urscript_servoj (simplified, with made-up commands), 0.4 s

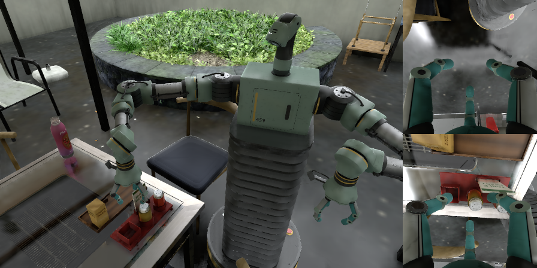R joints 87 70 -95 100 117 -98 -79, 449 -439 900, 1 0 -100, -76 65 -1, 74, tips 0 -45 146, 39 22 147, -38 22 146. L joints 73 53 -68 134 135 -129 135, 359 232 955, 0 0 -100, -98 -18 0, 70, tips 0 44 147, 37 -21 146, -37 -21 147. Torso joints 365. Base. Camera 1021 24 1660, -78 -26 -57, -32 95 -1
right: servoj([1.5169, 1.2274, -1.6667, 1.7478, 2.0398, -1.7062, -1.3873])
right: rq_move(123)
right: set_thumb([0.000, -0.045, 0.146])
right: set_index([0.039, 0.022, 0.147])
right: set_middle([-0.038, 0.022, 0.146])
left: servoj([1.2762, 0.9311, -1.1810, 2.3424, 2.3580, -2.2525, 2.3618])
left: rq_move(129)
left: set_thumb([0.000, 0.044, 0.147])
left: set_index([0.037, -0.021, 0.146])
left: set_middle([-0.037, -0.021, 0.147])
set_torso([0.365])
set_base([0.000, 0.000, 0.0000])

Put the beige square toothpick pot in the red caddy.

right: servoj([1.4614, 1.1877, -1.5616, 1.2846, 2.1054, -1.7649, -2.0843])
right: rq_move(122)
right: set_thumb([0.000, -0.044, 0.146])
right: set_index([0.040, 0.023, 0.147])
right: set_middle([-0.039, 0.023, 0.147])
left: set_index([0.037, -0.021, 0.147])
set_base([0.000, 0.000, -0.0001])
